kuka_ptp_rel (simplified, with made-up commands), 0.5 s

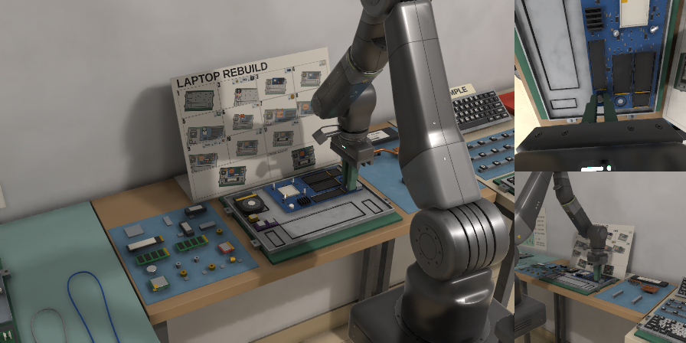R joints 4 42 97 0 41 -94, 504 -101 36, 0 -1 -100, 100 1 0, 11. Torso joints 433. Base. Camera -507 653 835, 76 -38 -52, -45 -89 -1

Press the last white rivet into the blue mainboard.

PTP_REL {A1 0.04, A2 0.56, A3 0.08, A4 -0.01, A5 -0.64, A6 -0.04}
GRIP(0.0)
